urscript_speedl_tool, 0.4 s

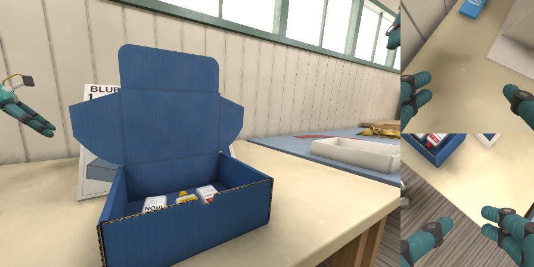R 272 -89 183, -19 92 34, 39 -25 89, 32, tips 0 -25 145, 12 24 147, -12 24 147. L -445 62 399, 41 79 45, 74 0 -67, 82, tips 0 51 145, 12 -49 147, -12 -49 147. Base. Camera 997, 0 17 98, 100 0 0

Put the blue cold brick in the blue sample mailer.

speedl(in_tool([0.000, 0.000, 0.000, 0.00, 0.00, 0.00]), a=5) # right
rq_move(190) # right
set_thumb([0.000, 0.000, 0.000]) # right
set_index([0.000, 0.000, 0.000]) # right
set_middle([0.000, 0.000, 0.000]) # right
speedl(in_tool([0.000, 0.000, 0.000, 0.00, 0.00, 0.00]), a=5) # left
rq_move(87) # left
set_thumb([0.000, 0.000, 0.000]) # left
set_index([0.000, 0.000, 0.000]) # left
set_middle([0.000, 0.000, 0.000]) # left
set_base([-0.014, 0.142, -0.489])
